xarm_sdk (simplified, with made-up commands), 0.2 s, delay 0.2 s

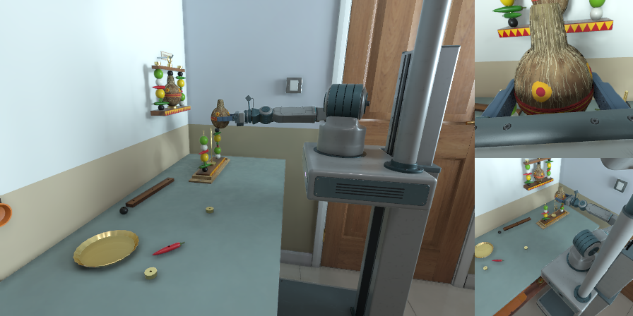R 566 -336 276, 98 16 -8, 16 -99 0, 91. Base. Camera 229 862 434, 20 -94 -28, -98 -21 1
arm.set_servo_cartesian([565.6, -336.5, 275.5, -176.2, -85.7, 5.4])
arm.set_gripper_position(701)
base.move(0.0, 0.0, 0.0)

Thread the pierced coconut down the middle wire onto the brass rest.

arm.set_servo_cartesian([609.9, -331.0, 290.3, -180.7, -85.1, 10.4])
arm.set_gripper_position(622)
base.move(0.1, 0.0, 0.0)
